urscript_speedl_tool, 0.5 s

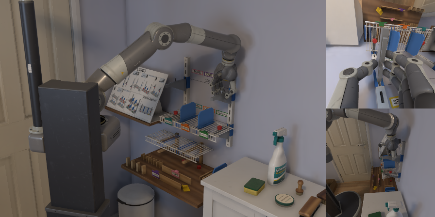R 303 633 1967, -4 97 25, -72 -20 67, 15, tips 0 -20 175, 30 18 178, 0 18 178, -30 17 178. Base. Camera 1131, 0 34 94, 100 0 0

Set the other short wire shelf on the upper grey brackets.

speedl(in_tool([0.055, 0.045, -0.106, 0.04, -0.09, 0.15]), a=5)
rq_move(186)
set_thumb([0.000, -0.020, 0.000])
set_index([0.000, 0.018, 0.000])
set_middle([0.000, 0.018, 0.000])
set_ring([0.000, 0.019, 0.000])
set_base([0.000, 0.000, 0.000])
